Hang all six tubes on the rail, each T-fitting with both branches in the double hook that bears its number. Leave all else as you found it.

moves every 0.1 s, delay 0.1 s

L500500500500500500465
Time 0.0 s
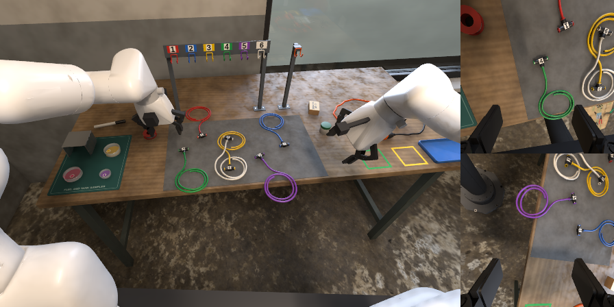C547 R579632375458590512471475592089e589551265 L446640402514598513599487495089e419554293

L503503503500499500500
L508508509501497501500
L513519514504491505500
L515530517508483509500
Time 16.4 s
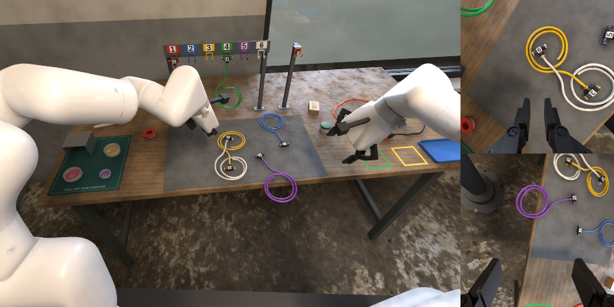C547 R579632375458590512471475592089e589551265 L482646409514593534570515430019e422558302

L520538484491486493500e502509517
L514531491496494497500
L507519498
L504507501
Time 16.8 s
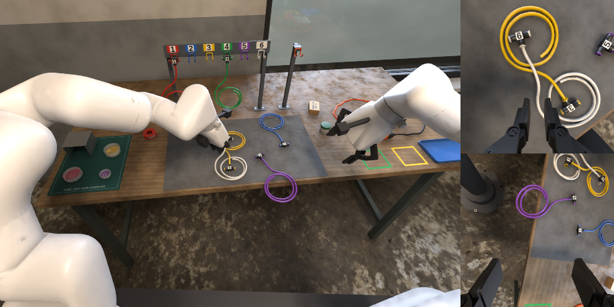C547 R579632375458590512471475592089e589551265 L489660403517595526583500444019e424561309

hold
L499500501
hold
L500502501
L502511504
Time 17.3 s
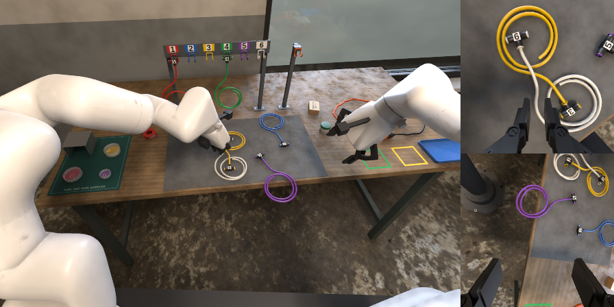C547 R579632375458590512471475592089e589551265 L489661404517595526582500443019e424562310

L504521506500499500500
L504523506
L504516504
L502509504
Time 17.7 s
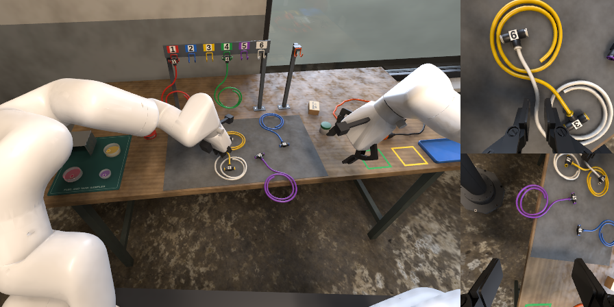C547 R579632375458590512471475592089e589551265 L491668405517595525583500444019e426565315

L502506502500500500481
L500503501
L500501500
hold
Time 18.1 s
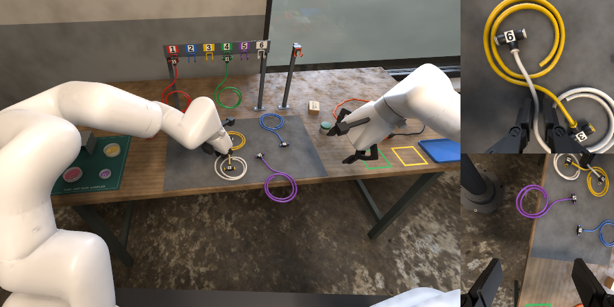C547 R579632375458590512471475592089e589551265 L491671407517595526583500444010e426567317

L500499500
L500495499504500497500
L499490499508499495500
L497487499510498493500
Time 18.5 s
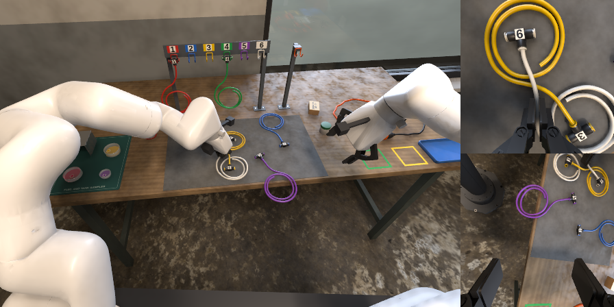C547 R579632375458590511471475592089e589551265 L491671406519594528583500444005e426566316

L496487499511496493500
L492491495508490495500
L491496492504484498500
L488498492502480499500
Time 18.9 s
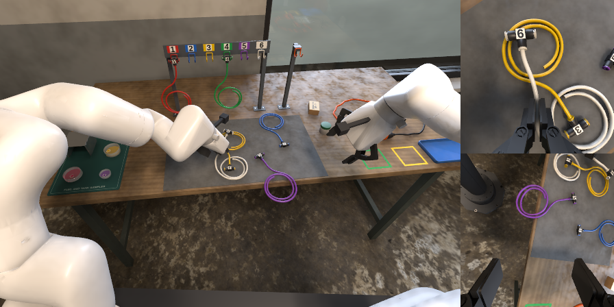C547 R579632375458590511471475592089e589551265 L490666406524588541586500449005e426562309

L486500492500479500500
L488504493496481502500
L492510494491485503500
L495513497489491503500
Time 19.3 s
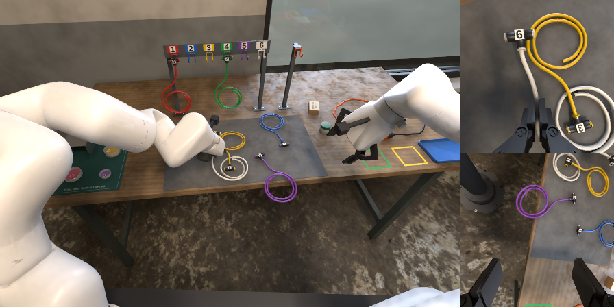C547 R579632375458590511471475592089e589551265 L484666402511588547597499478005e432559303

L497513499488496502500
L500509500490499501500
L501506499494500501500
hold
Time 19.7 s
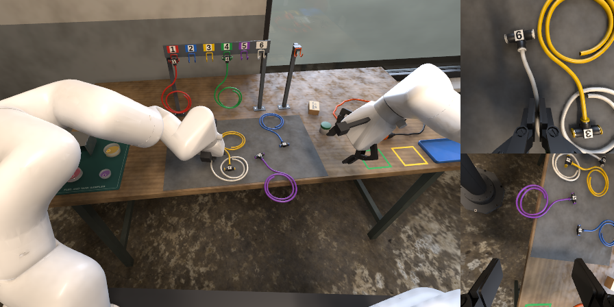C547 R579632375458590512471475592089e589551265 L483671401505594533599500486005e432562307

L500501500499500500500
hold
hold
hold
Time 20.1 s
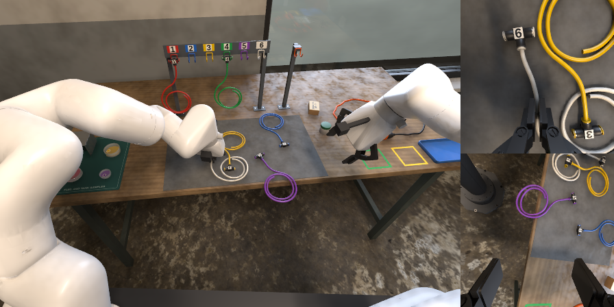C547 R579632375458590512471475592089e589551265 L483672401504595530599500486005e432562308

L498499501
L495497502500501500500
L491497503500502500500
L489498502500502500500
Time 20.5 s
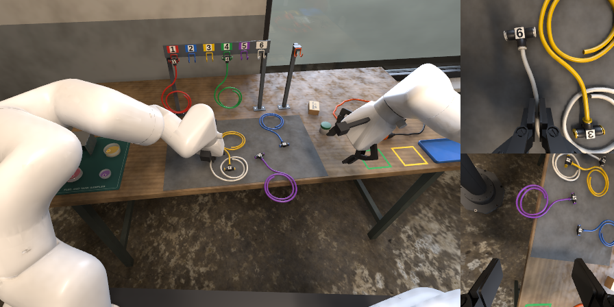C547 R579632375458590512471475592089e589551265 L482671402504595530599500486005e432562307

L488500502500502500500
L490501503500502500500
L493503502500502500500
L496504501
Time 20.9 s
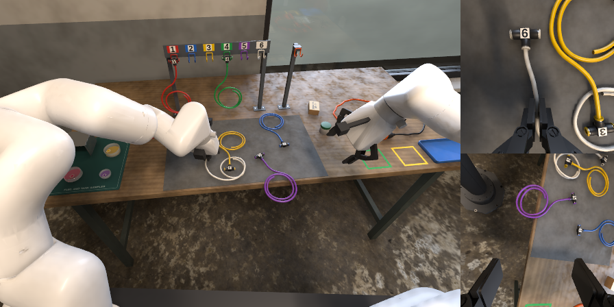C547 R579632375458590512471475592089e589551265 L477671403505595530598500482005e430561307

hold
hold
hold
hold
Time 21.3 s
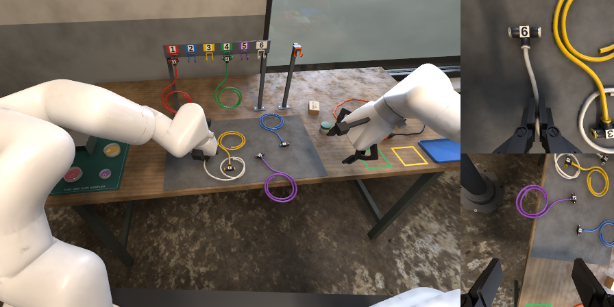C547 R579632375458590512471475592089e589551265 L476672403506595530598500481005e430562308

L500500500500500500515
hold
hold
hold
L500497499500500500524
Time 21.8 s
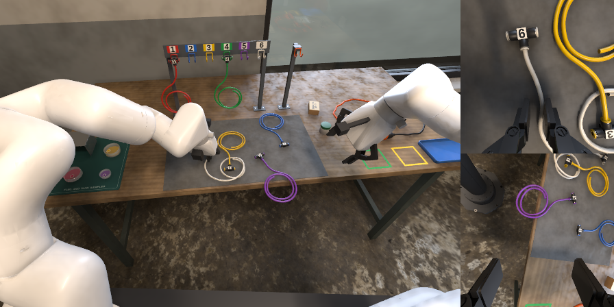C547 R579632375458590512471475592089e589551265 L476672403506595530598500481020e430562308

L499490497
L503481493500499500500
L513474488501497500500
L526473481501494500500
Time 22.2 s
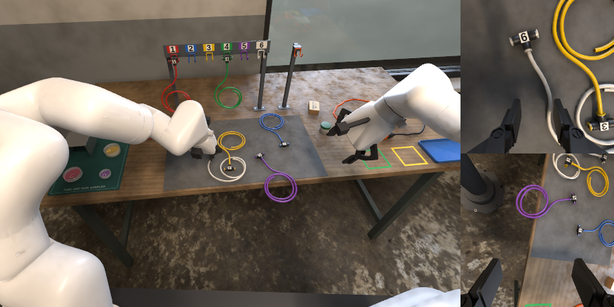C547 R579632375458590512471475592089e589551265 L476669402506595530598500482044e429560305

L536481477501491500500
L539492477502490500500
L538500479502491500500
L530504484501494500500
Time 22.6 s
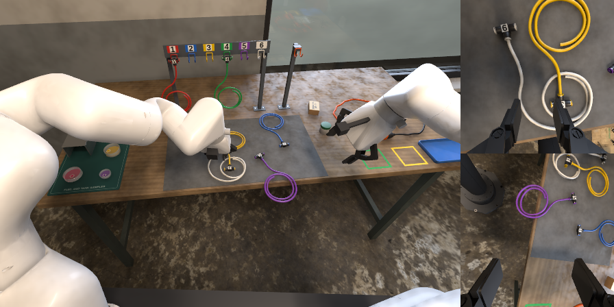C547 R579632375458590511471475592089e589551265 L488660394503595532600500492044e432557298

L518510492500497501500
L508510498
hold
L501500501
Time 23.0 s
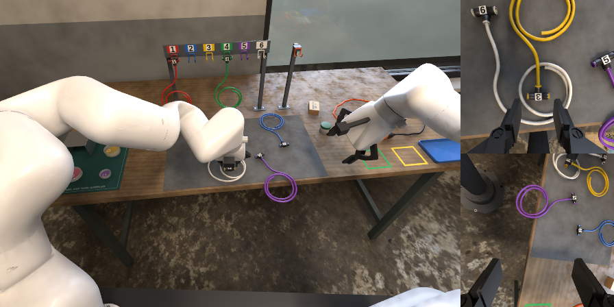C547 R579632375458590512471475592089e589551265 L499663388500594534600501499044e436559299

hold
hold
L500509507500499500500
L500517514
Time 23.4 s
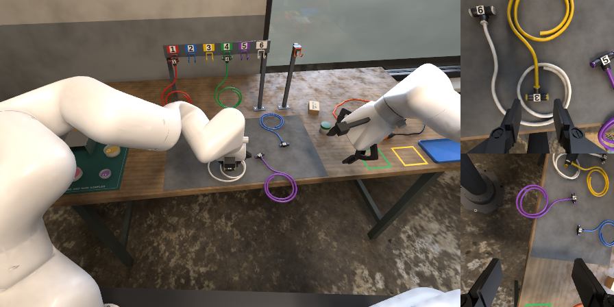C547 R579632375458590512471475592089e589551265 L499663389500594534600500499044e436559300

L499520513
L501513508
L501510503
L499509501
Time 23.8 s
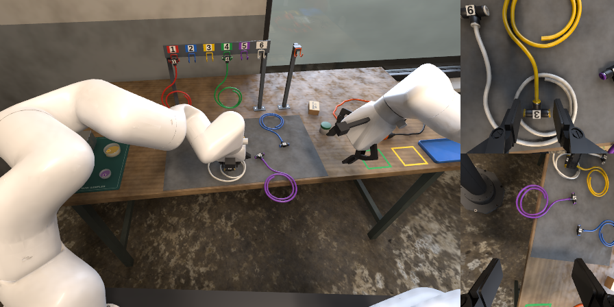C547 R579632375458590512471475592089e589551265 L499669393500594534600500500044e439562305

L500505498
L501503495
L500502495
L499500497500500500485
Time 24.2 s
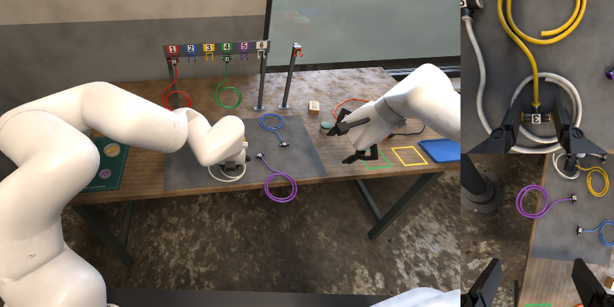C547 R579632375458590512471475592089e589551265 L499672393500594534600500500044e439563306

L500501498
hold
hold
L500499500
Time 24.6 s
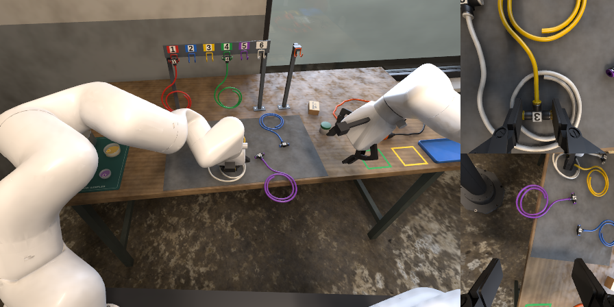C547 R579632375458590512471475592089e589551265 L499672392500594534600500500039e439563305

L500491500
L500479501
L500459503
L498445505
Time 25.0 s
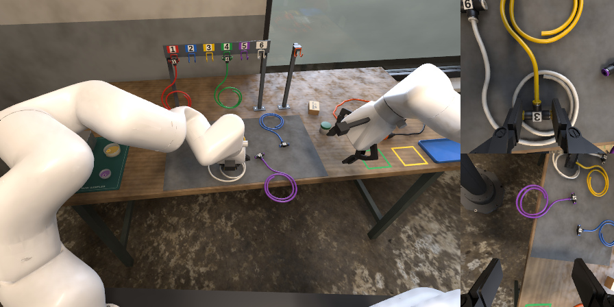C547 R579632375458590512471475592089e589551265 L499668392500594534600500500039e438562304

L497437508
L497438510499503501500
L497441513500515506500
L497446516500528511500
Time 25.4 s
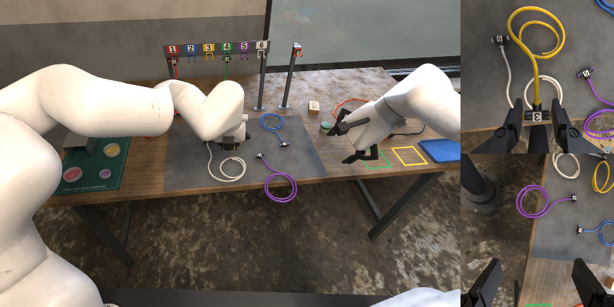C547 R579632375458590512471475592089e589551265 L498644395500594534600501498039e433557296

L498457516500537514500
L497465515501542516500
L497471515504544518500
L497472516507543519500
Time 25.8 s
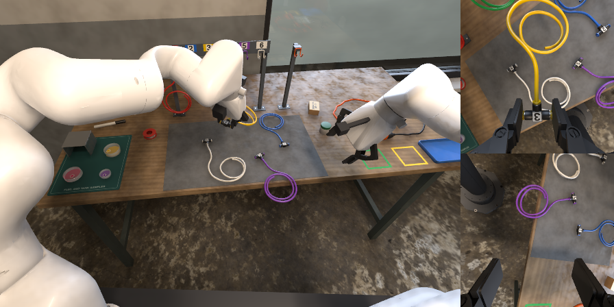C547 R579632375458590512471475592089e589551265 L497625401500594535585519450039e432557296

L496474517510541521500
L495477519512541523500
L495480520513539525500
L492482522514538527500
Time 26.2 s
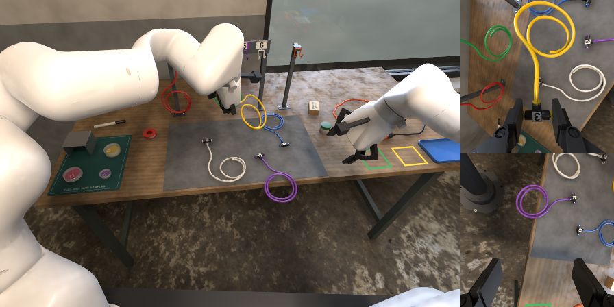C547 R579632375458590512471475592089e589551265 L495614408497588548531546417039e431556296

L491485523514536529500
L491487525513535531500
L491490526512533533500
L490492528512531534500
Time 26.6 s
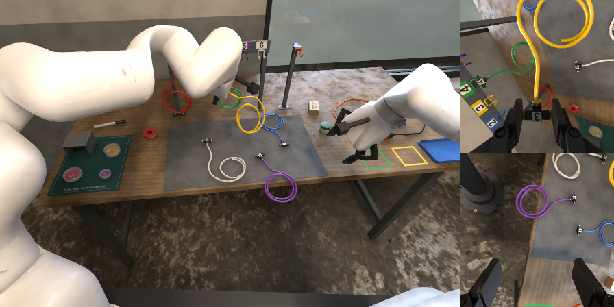C547 R579632375458590512471475592089e589551265 L492607417494576565470561426039e430556296

L489494530512529536500
L488495532512527538500
L488496536512524538500
L488497542511520536500
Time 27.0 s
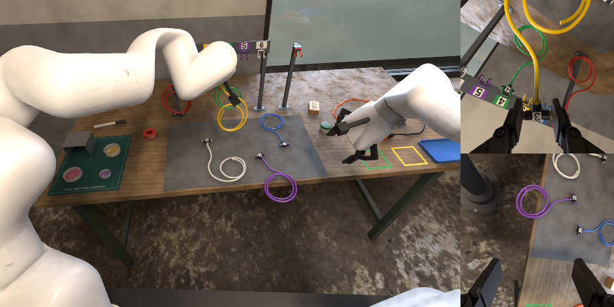C547 R579632375458590512471475592089e589551265 L487604431491557582412534467039e430558300

L489500546508513525500
L491500545506507512500
L494500535
L497500522
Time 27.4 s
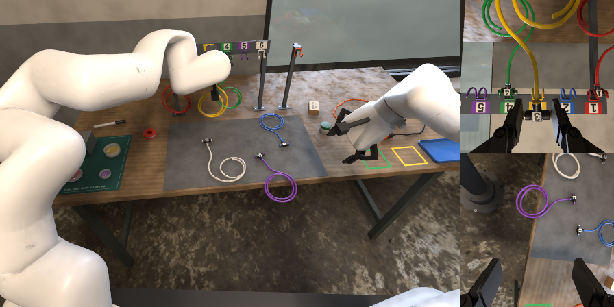C547 R579632375458590512471475592089e589551265 L483603450490543590401500489039e432564311

L500499509
hold
hold
hold
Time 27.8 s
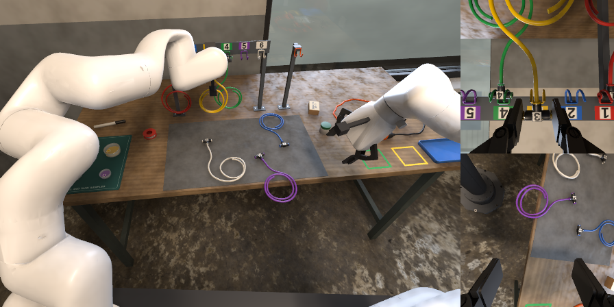C547 R579632375458590512471475592089e589551265 L482604456491542590401500490039e433568316

L501499500500500500500
hold
hold
hold
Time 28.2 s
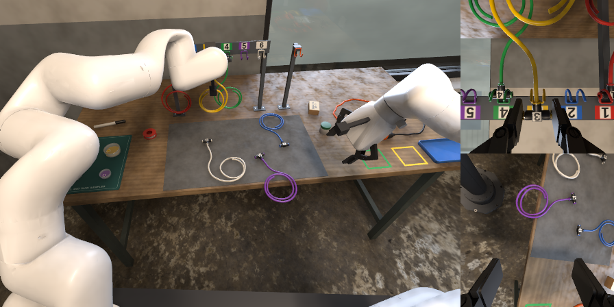C547 R579632375458590512471475592089e589551265 L482603456491542590401500490039e433568316

hold
hold
hold
hold
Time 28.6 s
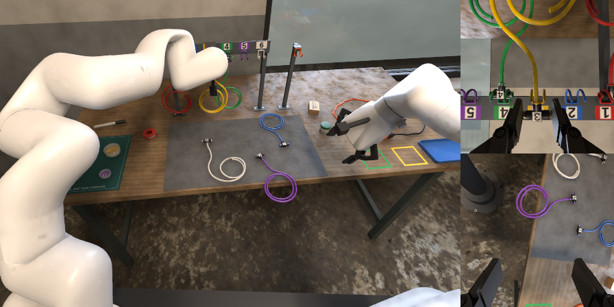C547 R579632375458590512471475592089e589551265 L482603456491542590401500490039e433568316

hold
L498500510
L498501520
L497507522
L499511514
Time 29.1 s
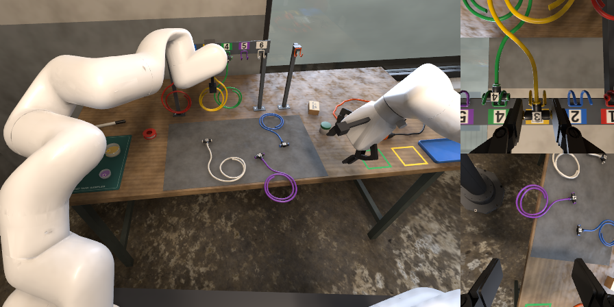C547 R579632375458590512471475592089e589551265 L481604461490543590401500489039e433570319

L501509507
L500509503500500500515
L500506501
hold
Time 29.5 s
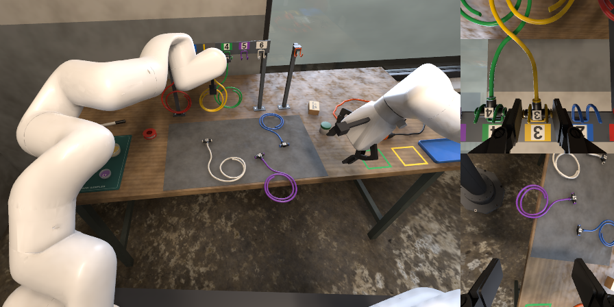C547 R579632375458590512471475592089e589551265 L481608464490543590401500489047e434574322

hold
hold
hold
hold
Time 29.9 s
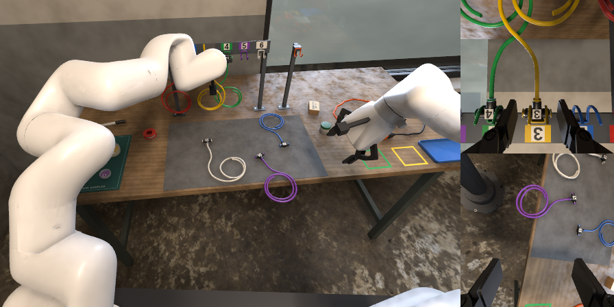C547 R579632375458590512471475592089e589551265 L481608464490542590401500489054e434574323

hold
hold
hold
hold
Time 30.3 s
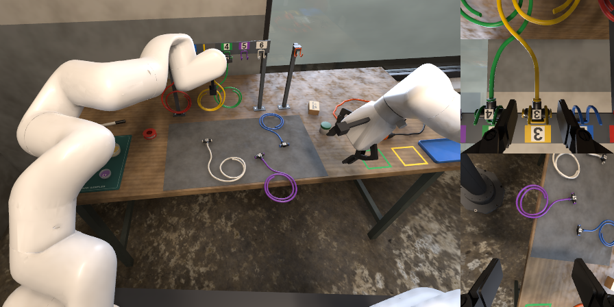C547 R579632375458590512471475592089e589551265 L481608464490543590401500489054e434574323

R492500504500501500465 L501498491
R483501509499504500500 L500496479
R470505515495513499500 L493496464
R463508521492523499500 L480502455498500500500
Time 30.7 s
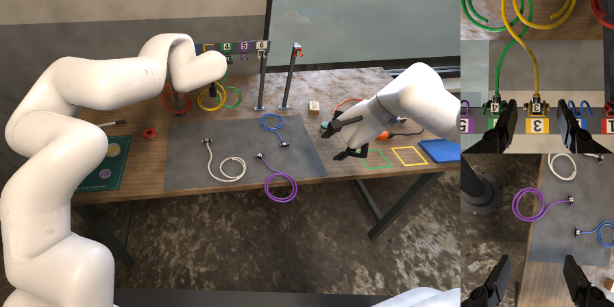C547 R574632377458590512476476594060e588551266 L482607458491542590401500490054e434571319

R456512522491530499500 L468509453491500499500
R460514522492535498500 L461511455484501498500
R461516521492538499500 L460512457479502497500
R460518521493538499500 L463512459477502497500
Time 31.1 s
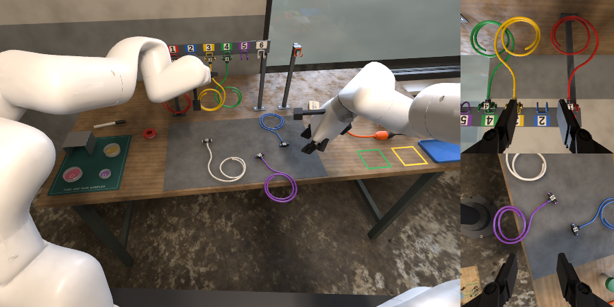C547 R557637387467593517521489597054e584551273 L468610438492555583400501491054e426558303

R463521521495538500500 L464512461476501497500
R462524520496538501500 L463513461476501496500
R463527520497538502500 L461512461476502496500
R465529520498536502500 L463513460477503496500
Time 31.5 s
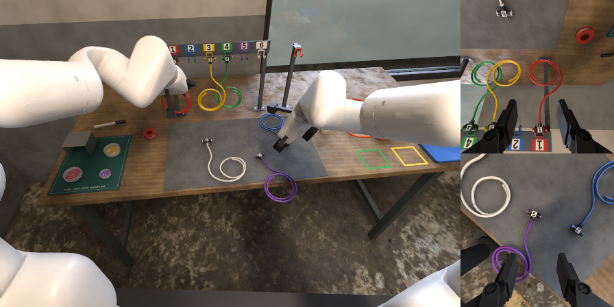C547 R542647396478595524570498572054e577553283 L452615422497579561400502492054e421553289

R471532518499526501500 L465511462482502497500
R477531517500515501500 L467509467488501498500
R486526512500507500500 L474507476
R493517507 L484504485497500500500
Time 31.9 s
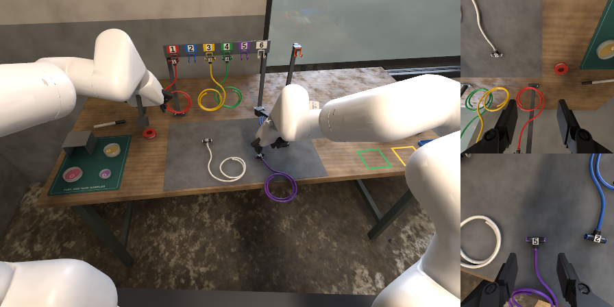C547 R530660403485595528589500545054e569558295 L437619407501591542400504494054e420551279

R498507504 L493502493
hold
hold
hold
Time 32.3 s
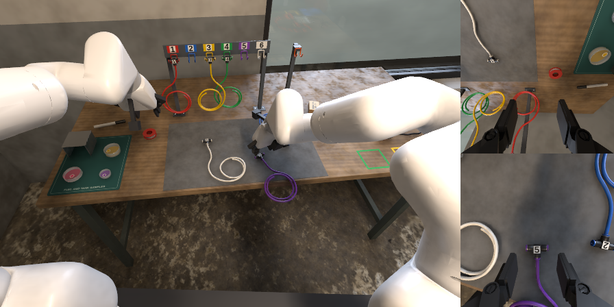C547 R529662404486595528589500545054e566560298 L434620404501591541400504494054e420551275

hold
hold
hold
L501500501
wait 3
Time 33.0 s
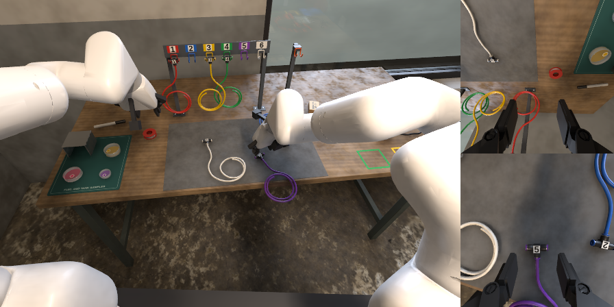C547 R529662404486595528589500545054e566560298 L434620404501591541400504494054e420551276

R499511503500498500500
R497522506500497500500
R497525506500497500500
R497515505
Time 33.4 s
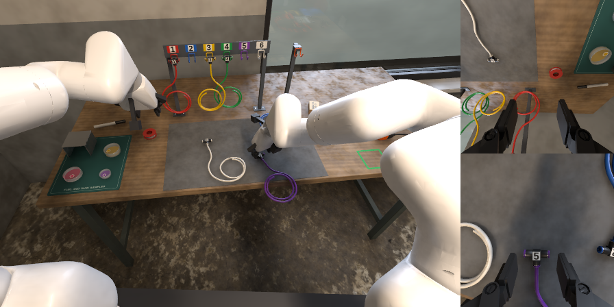C547 R528669406485595527588500547054e565562301 L434620404501591541400504494054e420551276

R498509504
R498508501500500500475
R499503501
hold
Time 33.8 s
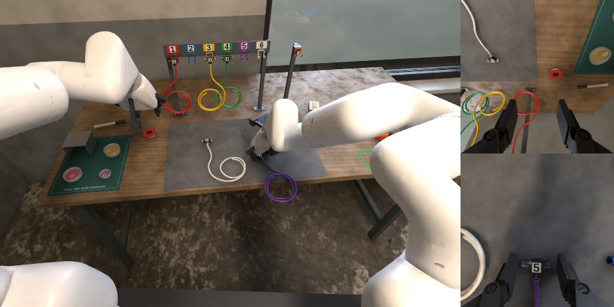C547 R528672407485595528588500548053e564564305 L434620404501591541400504494054e420551276

hold
R501499500
R500491500
R500479501
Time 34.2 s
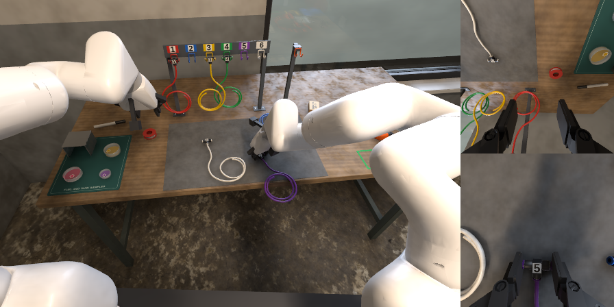C547 R528672407485595528588500548039e564564305 L434620404501591541400504494054e420551276

R499460503
R498447504501501500500
R497439508506504501500
R497440510510506502500
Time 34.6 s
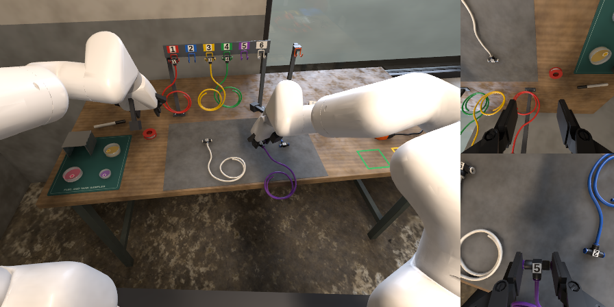C547 R527654409484594531588499547039e567560299 L434620404501591541400504494054e420551276

R496443512515508504500
R495445516518510505500
R493451519520510505500
R492453524521509505500
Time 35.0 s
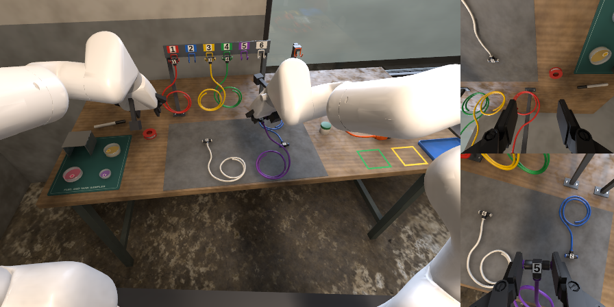C547 R525630415485583553594495535039e570556289 L434620404501591541400504494054e420551276

R492456528521509506500
R490459533521509507500
R489465537520508507500e475510512
R489469542520507507500
